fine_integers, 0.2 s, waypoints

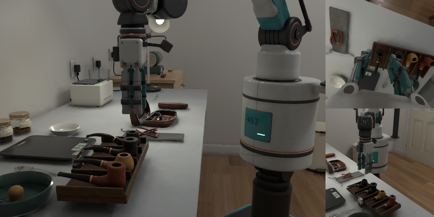R 733 69 155, 0 0 -100, 66 75 0, 56. Camera 1130 733 315, -58 -79 -22, -81 59 0
73311,6884,15504,-11001,-29380,-13,5550

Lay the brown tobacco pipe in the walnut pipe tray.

71959,6747,19288,-11009,-29393,-39,5550
